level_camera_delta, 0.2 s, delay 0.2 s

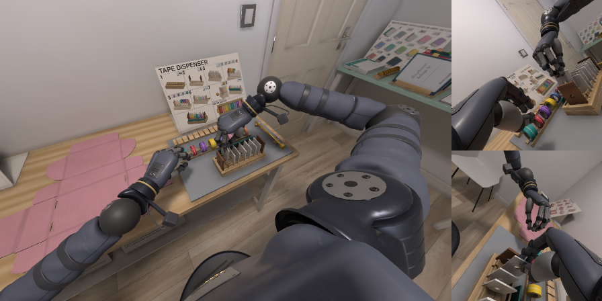R 1 382 359, -22 98 -2, -87 -21 -45, 0, tips 15 40 124, 23 53 126, 6 53 125, -10 43 56, -22 42 51. L -132 394 300, 26 70 66, -24 71 -66, 5, tips 15 -36 125, 21 -57 125, 4 -57 126, -13 -58 122, -28 -59 109. Base. Head -34 49. Camera 514, 0 75 66, 100 0 0

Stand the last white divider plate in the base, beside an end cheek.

R507502492498500503500t502515494i498492497m500493497r500500500l500500500 L500500500500500500499t500500500i500500500m500501499r500499500l500500500 B500500500 E500500
